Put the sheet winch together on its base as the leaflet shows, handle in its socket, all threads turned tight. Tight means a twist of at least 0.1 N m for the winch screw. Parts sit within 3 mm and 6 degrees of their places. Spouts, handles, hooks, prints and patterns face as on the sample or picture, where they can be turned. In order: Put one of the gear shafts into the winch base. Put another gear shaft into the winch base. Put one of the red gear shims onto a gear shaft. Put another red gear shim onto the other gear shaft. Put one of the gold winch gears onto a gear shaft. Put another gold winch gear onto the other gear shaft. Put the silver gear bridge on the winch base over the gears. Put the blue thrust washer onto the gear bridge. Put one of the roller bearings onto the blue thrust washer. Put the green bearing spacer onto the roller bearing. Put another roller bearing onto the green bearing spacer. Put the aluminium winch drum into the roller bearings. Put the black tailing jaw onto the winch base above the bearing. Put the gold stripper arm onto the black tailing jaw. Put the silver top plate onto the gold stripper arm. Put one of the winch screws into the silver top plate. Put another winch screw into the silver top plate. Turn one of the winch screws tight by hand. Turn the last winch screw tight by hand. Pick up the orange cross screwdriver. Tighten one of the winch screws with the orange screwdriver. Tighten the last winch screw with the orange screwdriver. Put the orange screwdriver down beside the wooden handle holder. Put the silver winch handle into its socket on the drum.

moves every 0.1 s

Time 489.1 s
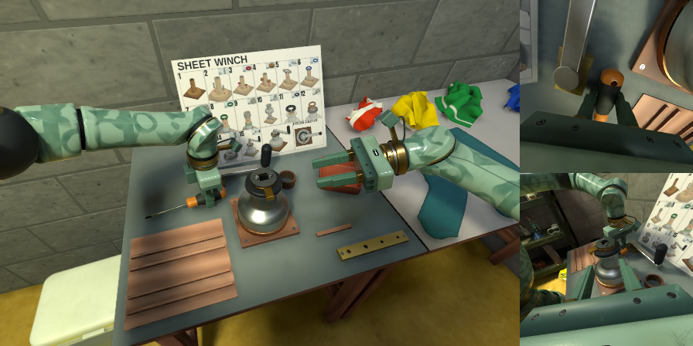C546 R526590339404527499499500600044e610569274 L465629350493600496541499409033e417548309 E506546

L500504500500499500500
L500504500
L500499500
hold
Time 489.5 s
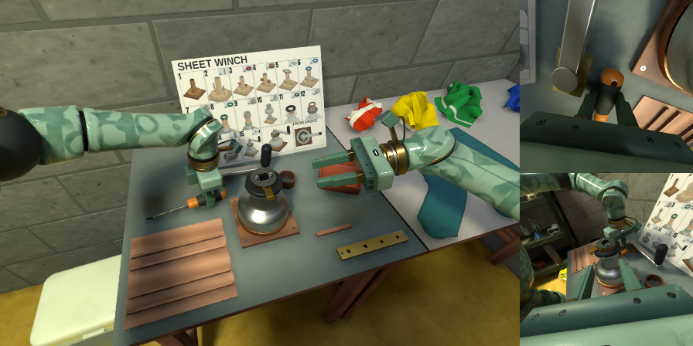C546 R526590339404527499499500600044e610569274 L466629350493600496542499409033e418548309 E506546

hold
hold
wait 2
L499499499500500500524
hold
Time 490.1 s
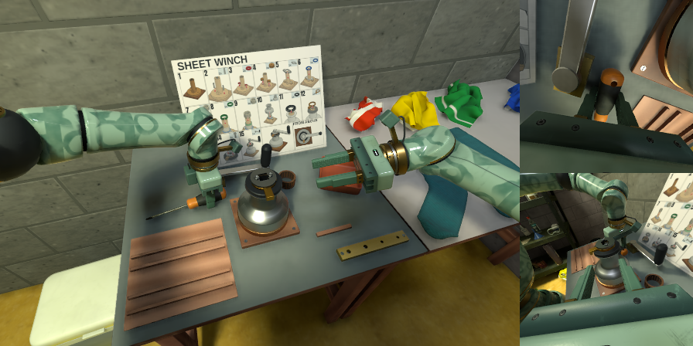C546 R526590339404527499499500600044e610569274 L466629350493600496542499409033e417548309 E506546

hold
hold
hold
hold
